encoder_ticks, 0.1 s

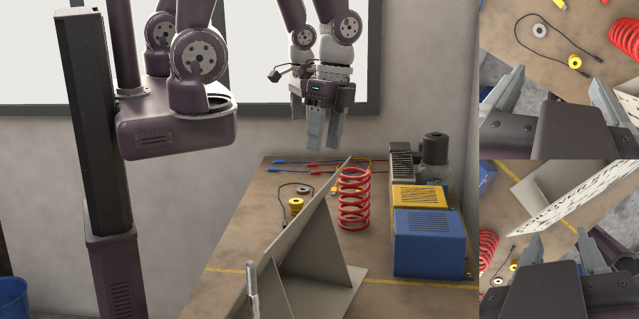R joints 11 8 26 125 -13 32 64, 280 -258 1093, -20 -8 -98, -87 -43 22, 50. L joints -11 27 26 108 0 19 11, 395 124 1024, 0 0 -100, 0 -100 0, 94. Torso joints 861. Base. Camera -142 -1200 1450, 24 91 -35, 96 -28 -7
2173,2143,2344,3471,1903,2410,2779,50,1923,2359,2341,3278,2050,2262,2171,94,861,0,0,2048

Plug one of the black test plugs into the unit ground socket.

2318,2192,2336,3415,1908,2490,2889,50,1922,2358,2341,3280,2048,2262,2173,94,861,0,0,2048
